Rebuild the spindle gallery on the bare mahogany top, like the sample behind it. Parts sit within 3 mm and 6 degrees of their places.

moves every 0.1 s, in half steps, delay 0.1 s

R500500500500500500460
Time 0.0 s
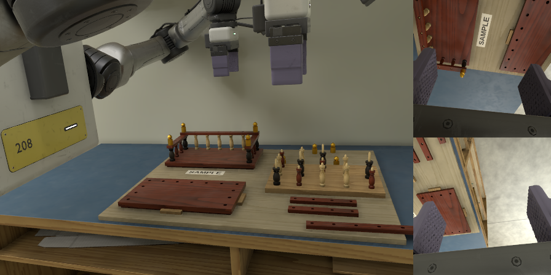C516 R531520382500600500471500404094e479488320 L512527491500600500471500404094e470506556

R495510491500498500460
R490524478500494500460
R484542463500484500500
R479552454500472500460
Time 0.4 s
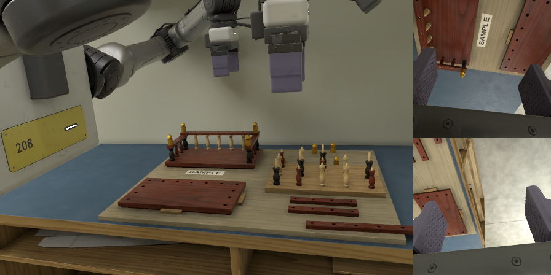C516 R529525378500600500476500403080e478491315 L512527491500600500471500404094e470506556

R476558447500464500460
R476558447500460500460
R478558448500460500465
R478558450500460502500
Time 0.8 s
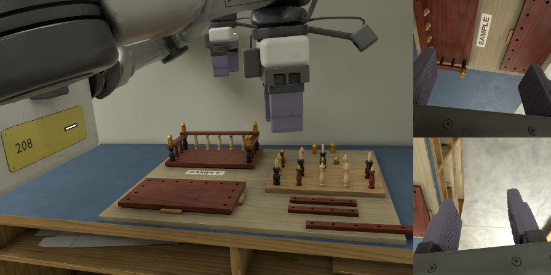C516 R524537367501600500504500400044e473499304 L512527491500600500471500404094e470506556

R476558447500460502500e471532455
R476558449500460500500e467530454
R476556447500460500500
R476558447500462500500
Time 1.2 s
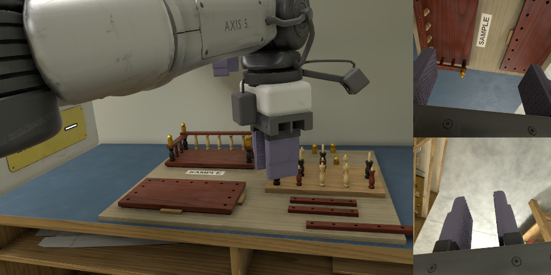C516 R519549356500600500532500405027e466506294 L512527491500600500471500404094e470506556

R480554452500470500500
R482546461500480500500
R488530476500490500500
R496512489
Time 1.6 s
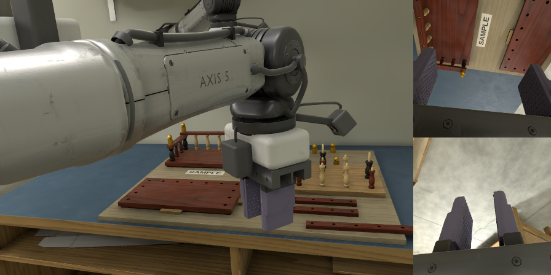C516 R516558348500600500547500412027e460512288 L512527491500600500471500404094e470506556

hold
hold
hold
B500500503
B500500511
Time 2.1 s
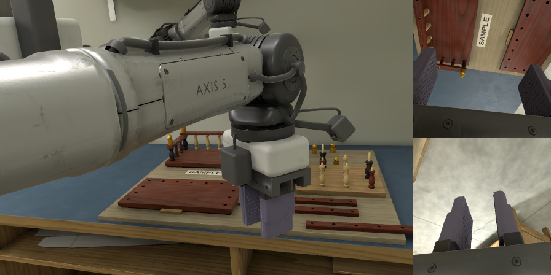C516 R516559348500600500547500412027e460512288 L512527491500600500471500404094e470506556

R500500500 B500500523
B500500536
B500500547
B500500556
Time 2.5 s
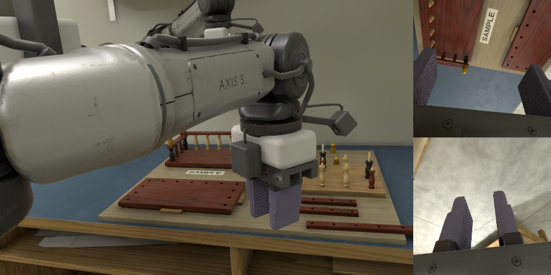C516 R521559356500600500554500416027e472512293 L506527499500600500478500402094e456506561

B500500564
B500500571
B500500576
B500500580
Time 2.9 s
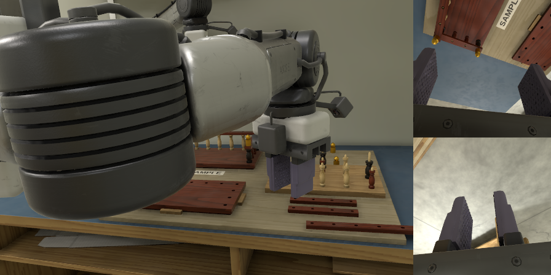C516 R530559379500600500569500428027e496512309 L489527516500600500497500400094e427506569

B500500581
B500500581
B500500579
B500500575
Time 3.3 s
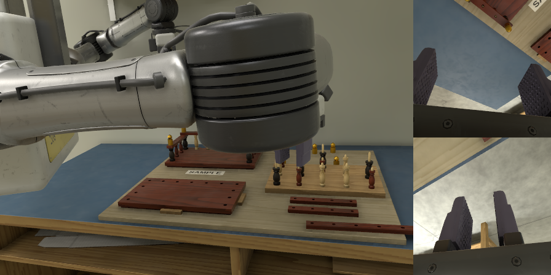C516 R536559409500600500584500446027e519512333 L464527533500600500521500402094e391506569

B500500569
B500500561
B500500553
B500500543
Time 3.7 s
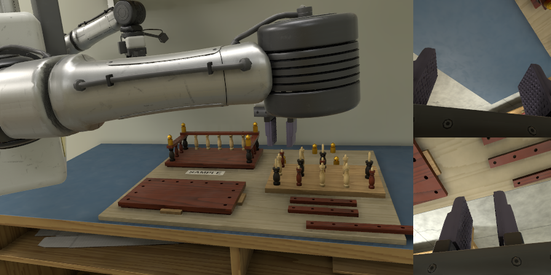C516 R535559435500600500593500463027e532512355 L440527542500600500539500408094e363506564

B500500532
B500500520
hold
hold
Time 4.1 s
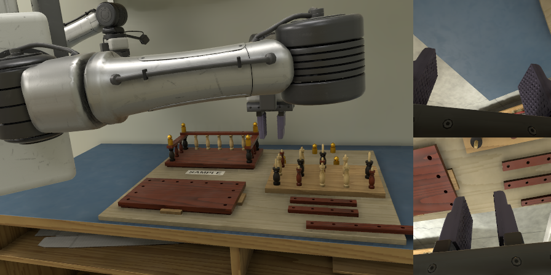C516 R533559445500600500596500471027e536512364 L429527544500600500547500412094e353506561

hold
R504512513 B500500501
R508528528
R513548545
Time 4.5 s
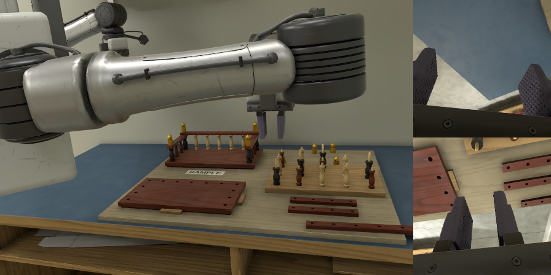C516 R533560447500600500596500471027e536514366 L430527544500600500547500412094e354506561

R516566551
R512584538
R505592517
R502580502e498534510
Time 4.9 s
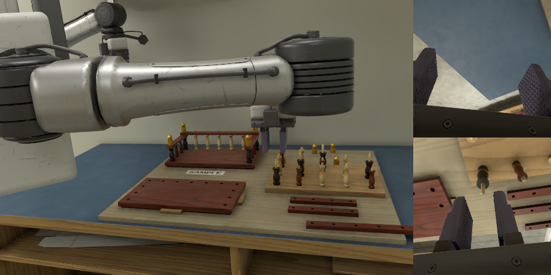C516 R536575455500600500596500471027e536523374 L429527544500600500547500412094e354506561

R500560498e499524508
R500540500
R500528500
R500514500
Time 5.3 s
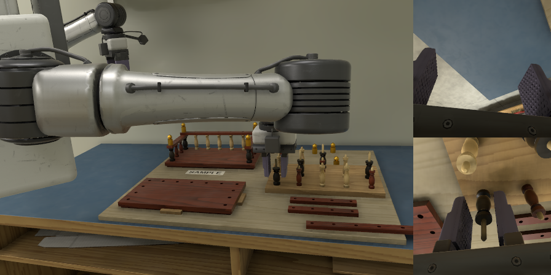C516 R536587455500600500596500471027e536527375 L429527544500600500547500412094e354507561

hold
hold
R500500500500500500472
R500500500
hold
